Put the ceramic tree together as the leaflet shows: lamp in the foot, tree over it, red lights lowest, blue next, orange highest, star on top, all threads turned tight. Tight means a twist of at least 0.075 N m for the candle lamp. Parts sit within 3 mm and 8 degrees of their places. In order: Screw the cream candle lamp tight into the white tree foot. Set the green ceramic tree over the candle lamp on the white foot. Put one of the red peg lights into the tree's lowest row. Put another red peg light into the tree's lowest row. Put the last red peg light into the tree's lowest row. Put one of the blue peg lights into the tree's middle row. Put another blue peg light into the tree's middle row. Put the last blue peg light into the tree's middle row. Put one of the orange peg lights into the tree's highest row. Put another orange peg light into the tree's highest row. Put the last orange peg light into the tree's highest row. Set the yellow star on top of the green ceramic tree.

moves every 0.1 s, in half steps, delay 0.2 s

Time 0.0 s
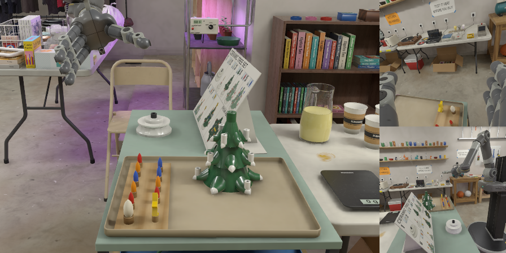C521 R453548481533528410407528474152t500408676i530590678m500590678r470590678e372458506

hold
B501500504
B505500515
B510500530
B514501544
R500500503 B517501556
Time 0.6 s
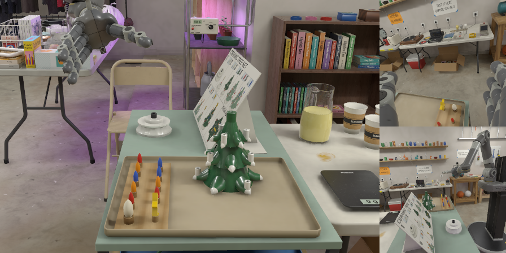C521 R455547484536528411408528471152t500408676i530590678m500590678r470590678e373458507

R499500504 B520501564
B522501568
B522501570
B522501569
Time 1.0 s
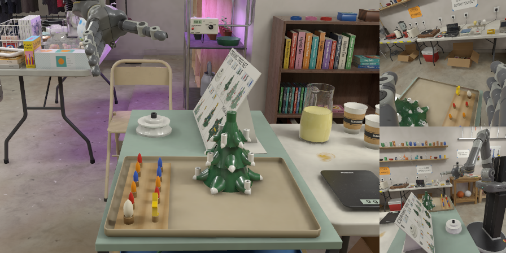C521 R464548509551528419415528456152t500408676i530590678m500590678r470590678e378458515

B520501564
B518501557
B514501545
B510501531
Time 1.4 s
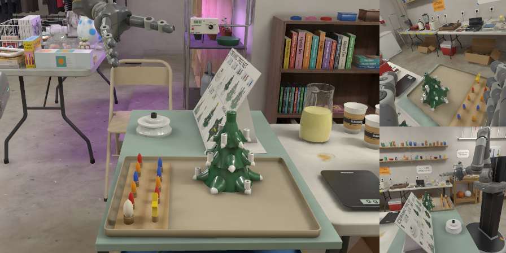C521 R468548537567528431426528439152t500408676i530590678m500590678r470590678e383458526

R500498497 B505500516
R501498496
R501500496
hold
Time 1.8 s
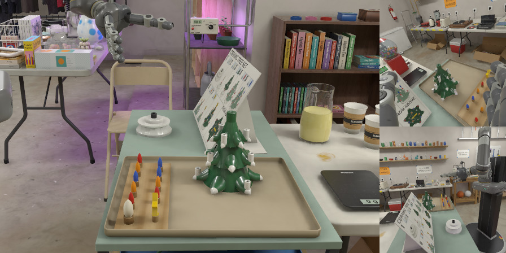C521 R468548549572528436431528433152t500408676i530590678m500590678r470590678e384458532

hold
hold
hold
Ri500502499r500502499
Ri500511495r500511495
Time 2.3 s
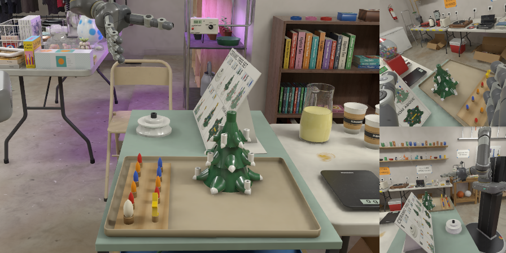C521 R468548548572528436431528433152t500408676i530590678m500590678r470590678e384458532

Ri500517491r500517491
Ri500523487r500523487
Ri500521487r500521487
Ri500519487r500519487
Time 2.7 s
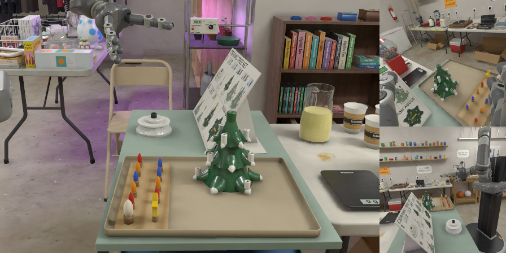C521 R468548548572528436431528433152t500408676i530599674m500590678r470599674e384458532

Ri500512491r500512491
hold
hold
R501502496502506501500t500509500m500492500
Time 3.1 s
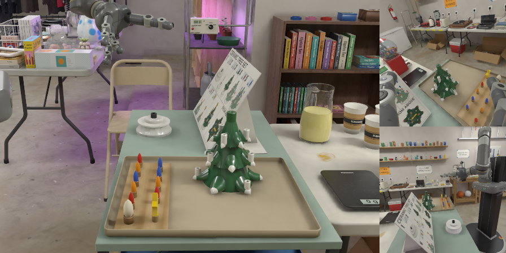C521 R468548548572528436431528433152t500407676i530624658m500590678r470624658e384458532

R502504490506514502500t500512500m500488500
R504506483509520501500t500511500m500489500
R505506479510524502500t500509499m500490499
R504508476512528504500t500508499m500489499
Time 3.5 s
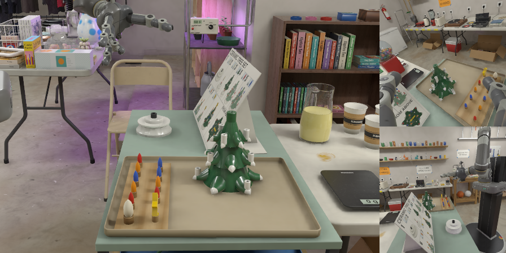C521 R468548547569529433427528438145t500414677i530624658m500583679r470624658e385458532

R507510473513532502500t500507500m500489500
R506510470513534502500t500507500m500488500
R506510470515534503500t500507500m500487500
R506510470516534501500t500507500m500488500
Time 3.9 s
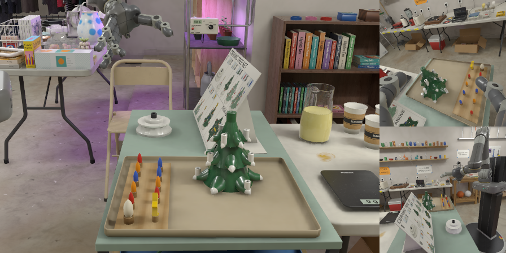C521 R469550541550538422414532461119t500425676i530623658m500568678r470623658e390460533

R506510470514534500500t500508500m500488500
R507510469514534500500t500508499m500488500
R506510467516534499500t500509500m500488500
R506510467516534499500t500509500m500488500
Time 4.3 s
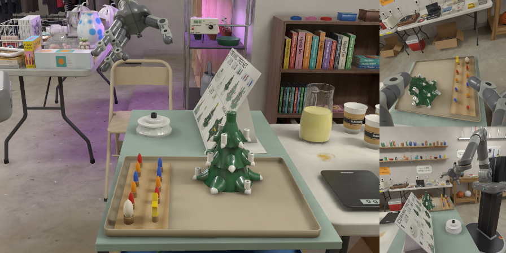C521 R470553534528548417407534488097t500433676i530623658m500554678r470623658e395462533

R506510467516534499500t500510500m500488500
R506510467516534499500t500510500m500488500
R506510467517532497500t500510500m500488500
R507510466517532497500t500511500m500495500
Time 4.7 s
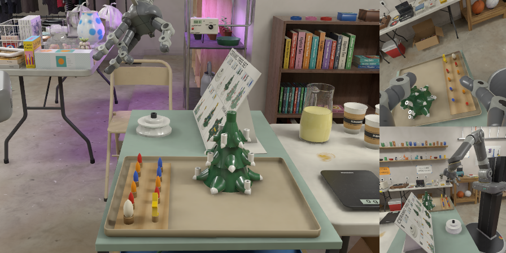C521 R471556527506558419408535518073t500443676i530623658m500540678r470623658e400463531

R505510465515534496500t500511500m500495500
R505510465516534494500t500512500m500497500
R505510465516532494500t500512500
R504510463516532494500t500512500
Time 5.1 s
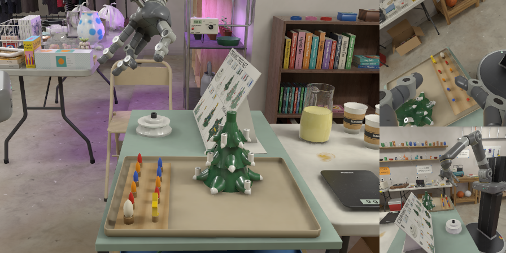C521 R472558520490566426416534542055t500453676i530623658m500532678r470623658e405465527

R505510465516534491500t500503499i500501499m500494499r500501499
R504510463516534491500t500511497i500498501m500481494r500498501
R502510465516532491500t500503499i500501499m500497499r500501499
R504510463514532490500t500513497i500499500m500488496r500499500
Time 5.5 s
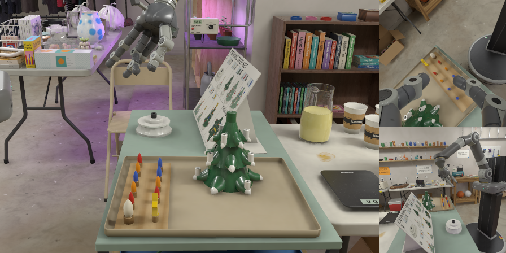C521 R473561512474576441434531568039t500464676i530623658m500527678r470623658e407465521

R502510462515532489500t500501501i500505496m500511503r500505496
R502510462515532489500
R502510462514532488500i500503497r500503497
R502512462514532488500i500505496r500505496
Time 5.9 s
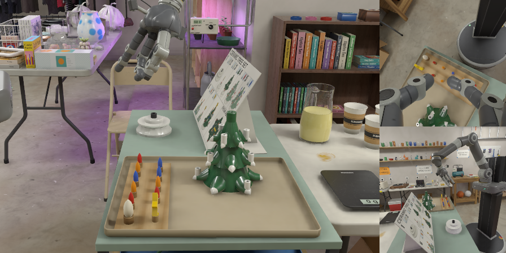C521 R473563504467584457456526586025t500472674i530620662m500520676r470620661e408464515

R499512463514532488500
R499512463513532485500
R500512461511532484500
R500510461511532484500
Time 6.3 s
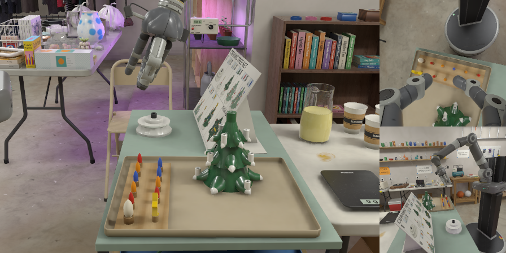C521 R473566497467590473478521595035t500470676i530622660m500528678r470622660e407463509

R500512461511532484500
R499512463510532482500
R498512462508530481500
R499512463508530481500
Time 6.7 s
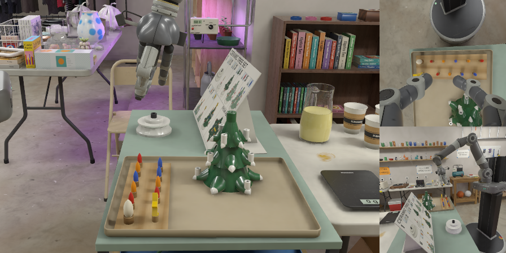C521 R474569489473596488505513599035t500470676i530624658m500528678r470624658e403461503

R498512464507530480500
R498512462505530479500
R496512463504530481500
R497510469504526483500
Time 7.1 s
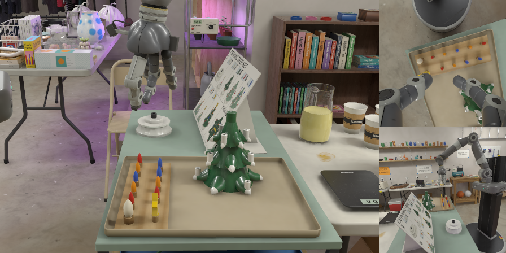C521 R474572480487599500533504594035t500470676i530624658m500528678r470624658e398459500

R498510474503522485500
R499508480501516488500
R498504486500512490500
R500502493
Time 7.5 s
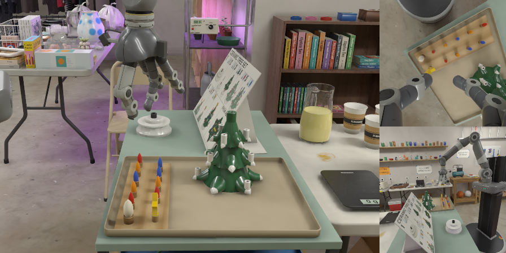C521 R474575473500600504550497586035t500470676i530624658m500528678r470624658e393457498

hold
R500500500
hold
hold
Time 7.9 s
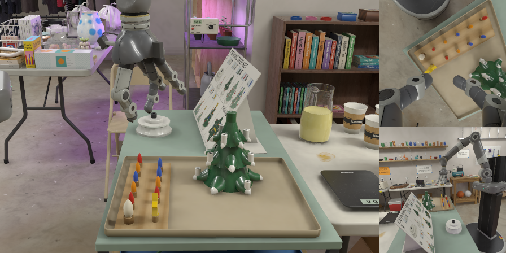C521 R474575472503600504554495584035t500470676i530624658m500528678r470624658e391457498

R500508500e499508494
R500522500e499522494
R500536500e501536498
R499546502e503542500
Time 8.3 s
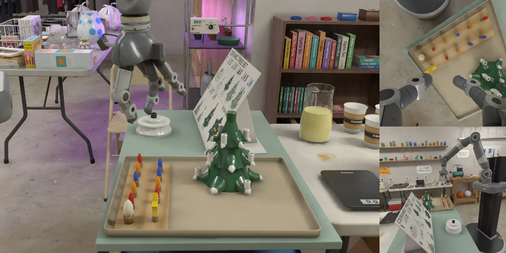C521 R474577472503600504553495584035t500470676i530624658m500528678r470624658e391457497

R500552500e506544499
R500546500e503542500
R500538500e498540499
R500538500e498540499
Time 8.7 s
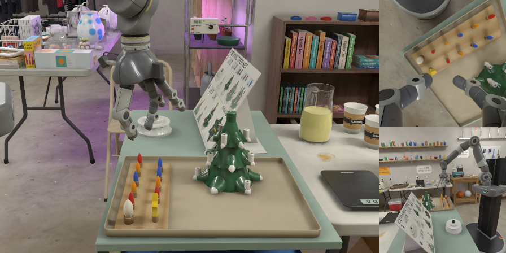C521 R474587472503600504554495584035t500470676i530624658m500528678r470624658e392466497

R500540500e500540500
R500540500e500540500
R500540500e500540500
R500536500e499540502
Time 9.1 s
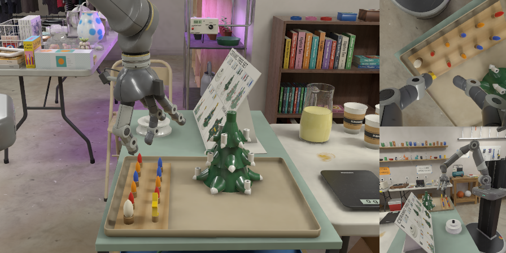C521 R474596472503600504554495584035t500470676i530624658m500528678r470624658e392475497

R500524500e493536503
R500510500
hold
hold
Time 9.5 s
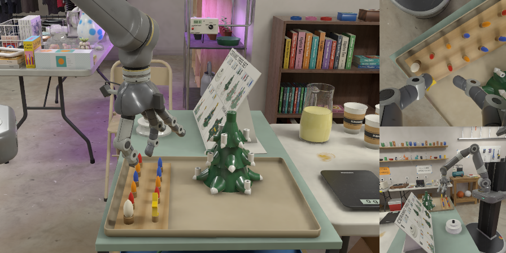C521 R474603472503600504553495584035t500470676i530624658m500528678r470624658e391484497

hold
R499500502
R498500499
R494506484500502500500
R490514466500504500500
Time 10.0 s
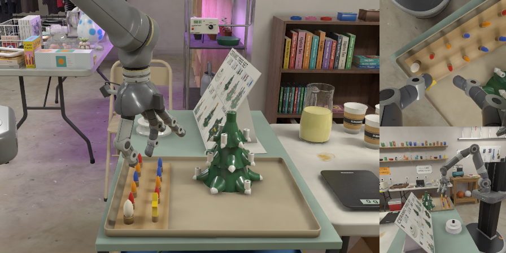C521 R474603472503600504554495584035t500470676i530624658m500528678r470624658e391484497

R484526450500504500500
R478538441500506500500
R478554441502506501500
R482566449500504500500
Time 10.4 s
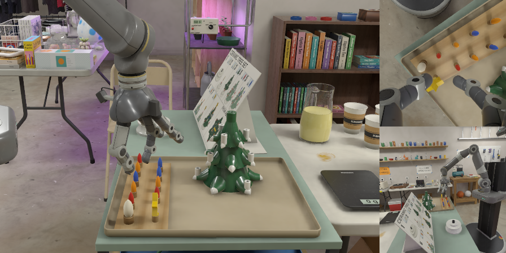C521 R472605467503600504555495583035t500470676i530624658m500528678r470624658e392485495

R489570468
R495564487
R498550496
R500538500
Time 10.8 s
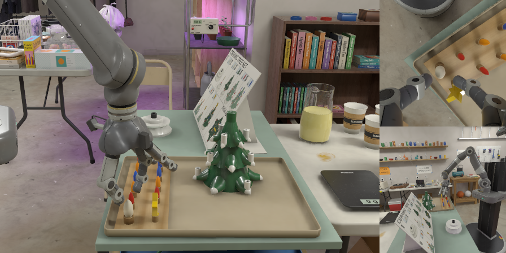C521 R468619454502600505558495581035t500470676i530624658m500528678r470624658e399489489

R499520502
hold
hold
hold
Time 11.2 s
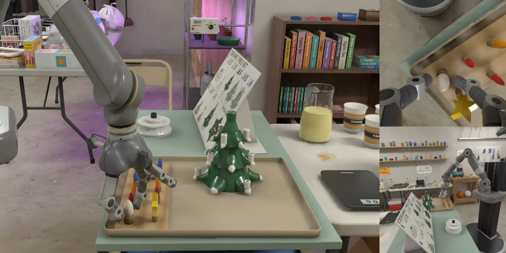C521 R468628454503600504558495581035t500470676i530624658m500528678r470624658e404491487

Rt500503500i500501499m500497500r500501499
Rt500504500m500496500
Rm500496500
Rt500504500m500496500
Rt500504500m500496500
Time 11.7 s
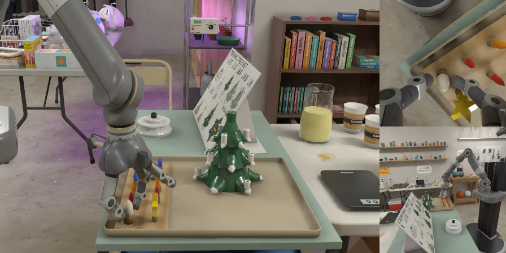C521 R468628454503600504558495581030t500472676i530623659m500526678r470623659e403491487

Rt500504500m500496500
Rt500504500m500496500
Rt500504500m500496500
Rt500504500m500496500
Rt500501500m500497499
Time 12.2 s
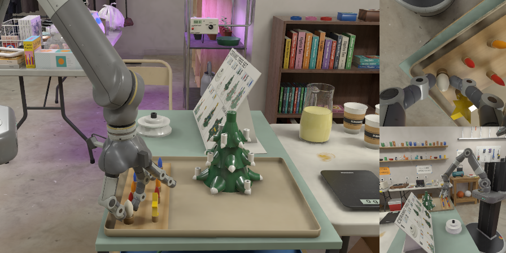C521 R468628454503600504558495581021t500477675i530623659m500521678r470623659e403491487

Rt500503498i500498501m500493497r500498501
Rt500504498i500493505m500491496r500493505
R502498501t500506498i500491507m500491497r500491507
R500484500i500493505r500493505
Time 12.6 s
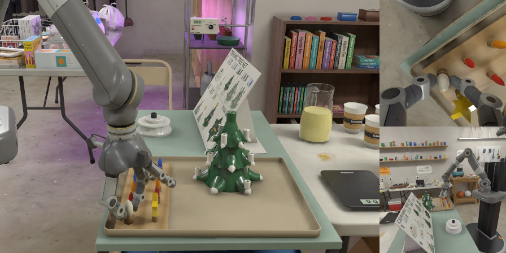C521 R468628454503600504558495581019t500478676i530622660m500520678r470622659e403491487

R499466502i500497502r500497502
R500452510500498500500i500499501r500499501
R502446526500492500500
R503448551500480500500
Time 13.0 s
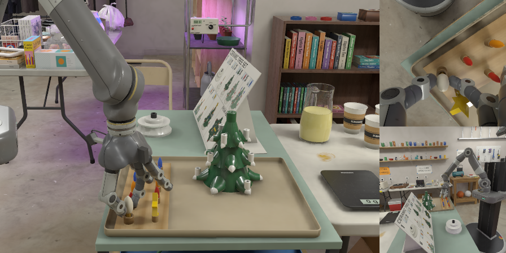C521 R468624454503600504558495581017t500478675i530607671m500519677r470607671e401490488

R502454577502472501500
R502466594500466503500
R503478597499464502500
R503488600500464500500
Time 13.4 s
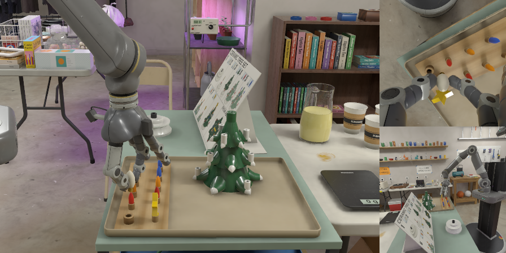C521 R468613465503600505546495589017t500478675i530608670m500519678r470608670e393485494

R502492602502464501500
R505496601502462501500
R505496601502464501500
R503498600502464501500
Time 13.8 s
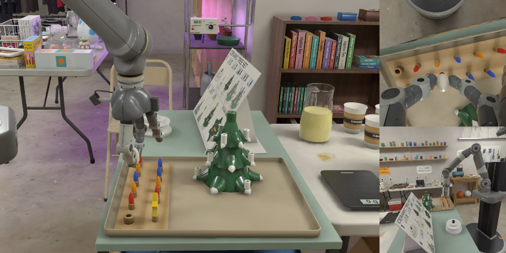C521 R468609487501600504520496598017t500478675i530608670m500519678r470608670e389483500

R502498602501462498500
R502498602501462498500
R502496602502464501500
R505496601502464501500
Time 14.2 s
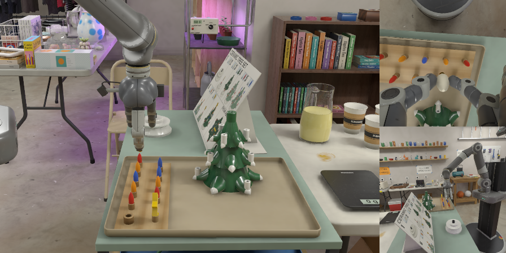C521 R469609510500600504491495599017t500478675i530608670m500519678r470608670e389483504

R506498599501464498500
R502498599501464498500
R502496602502462501500
R504498603502462501500
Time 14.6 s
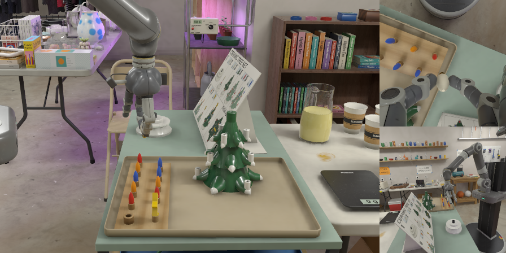C521 R470608532498600504463495593017t500478675i530608670m500519678r470608670e392484509

R505498601500464500500
R502496602501464498500
R502496602501462498500
R503498600501462498500
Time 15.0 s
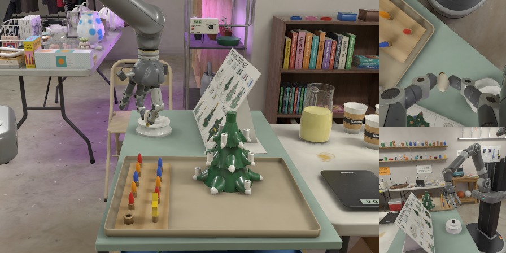C521 R470608555496600503438495578017t500478675i530608670m500519678r470608670e398487514

R503498600502464501500
R503498600502466501500
R504498596501466498500
R502500584501468498500
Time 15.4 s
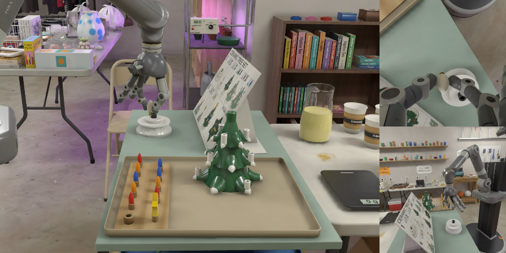C521 R470607578496600502418495557017t500478675i530608670m500519678r470608670e406491521

R502504570501474498500
R502510553503482500500
R499512536502488501500
R501508516500494500500
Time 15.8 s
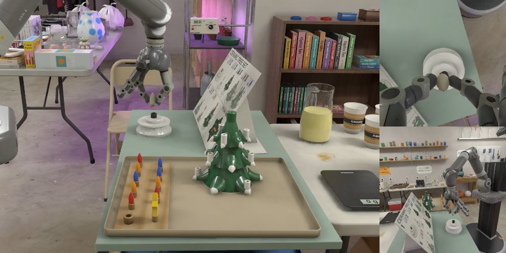C521 R471607597495600501407495536017t500478675i530608670m500519678r470608670e413498530

R500502503501498498500
hold
hold
R500510500
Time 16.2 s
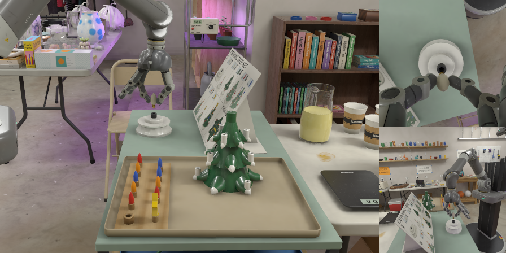C521 R471609602495600501405495530017t500478675i530608670m500519678r470608670e415500532

R500518500
R498520499503500500500
R497516498
R498512499
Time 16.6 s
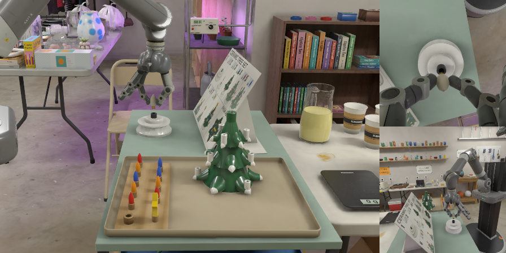C521 R471611602495600502405495530017t500478675i530608670m500519678r470608670e415500532

R500512500
R500512500
R500510500500504500500
R500504500500526500500
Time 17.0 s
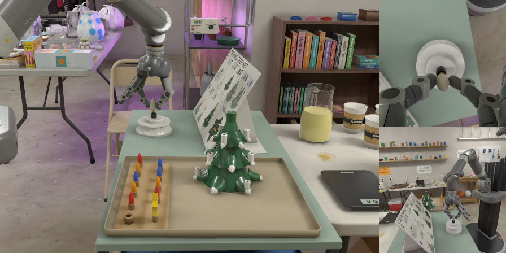C521 R470614601496600503405495530017t500478675i530608670m500519678r470608670e416501532

R497502500500552500500
R496500499500576500500
R496498499502592501500
R497500500502598501500
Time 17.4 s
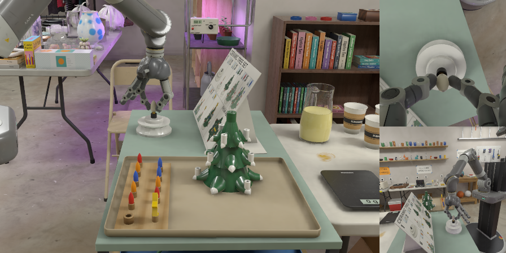C521 R471616602496600504410495544017t500478676i530608670m500519677r470608670e415501533

R497500500500598500500
R497498500499598502500
R497500500500598500500
R497500500500598500500
